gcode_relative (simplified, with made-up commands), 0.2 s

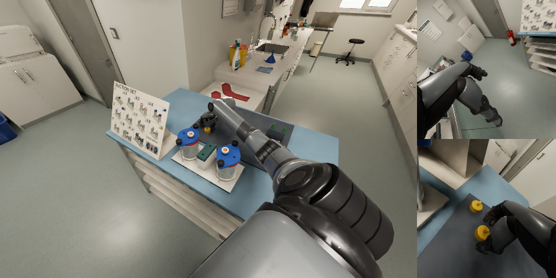R 659 -469 37, 0 0 -100, 97 25 0, 53, tips 17 12 124, 27 82 124, 6 82 125, -13 41 67. L 372 481 403, 0 0 -100, -100 0 0, 96, tips 17 13 122, 29 -106 123, 6 -107 125, -18 -107 121. Base. Head -38 45. Camera 116 -50 629, 56 -44 -71, -62 -79 0

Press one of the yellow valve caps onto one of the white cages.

T1 G91 G1 X-0.1 Y-0.2 Z-11.4 A0.0 B0.0 C0.0 S52.9
